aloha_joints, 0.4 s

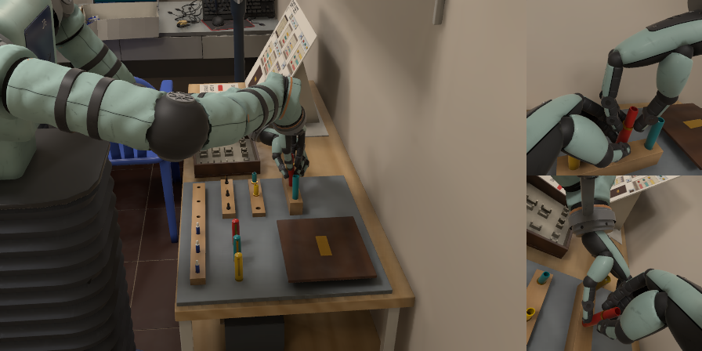R joints 77 36 -75 80 95 -52 12, 551 -13 95, 0 -2 -100, 51 86 -2, 8, tips 12 28 104, 20 51 105, 5 45 105. L joints 32 15 -24 86 59 -49 57, 550 -6 66, -1 -82 -57, -100 1 0, 7, tips 12 -30 104, 20 -49 105, 6 -50 105. Torso joints 285. Base. Camera 391 -1082 661, 8 87 -48, 100 -9 0
[0.550, 0.261, -0.426, 1.499, 1.023, -0.863, 1.002, 0.09, 0.012, -0.030, 0.104, 0.020, -0.049, 0.105, 0.006, -0.050, 0.105, 1.337, 0.637, -1.307, 1.393, 1.652, -0.910, 0.215, 0.10, 0.012, 0.028, 0.104, 0.020, 0.051, 0.105, 0.005, 0.045, 0.105, 0.285, 0.000, 0.000, 0.000]

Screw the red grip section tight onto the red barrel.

[0.551, 0.260, -0.425, 1.497, 1.022, -0.863, 1.003, 0.00, 0.014, -0.044, 0.099, 0.019, -0.042, 0.103, 0.005, -0.042, 0.102, 1.394, 0.573, -1.397, 1.559, 1.156, -1.322, 1.640, 0.00, 0.014, 0.045, 0.098, 0.019, 0.041, 0.102, 0.005, 0.040, 0.101, 0.285, 0.000, 0.000, 0.000]
